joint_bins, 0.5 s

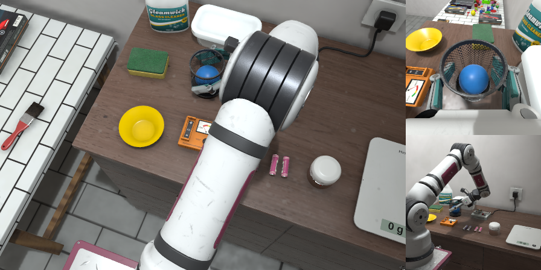R joints 10 55 2 87 53 73 38, 856 113 50, -14 82 -56, 98 17 0, 77. Torso joints 344. Camera 401 -74 834, 36 15 -92, 34 -94 -2

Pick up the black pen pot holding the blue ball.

128 121 128 130 126 131 132 138 128
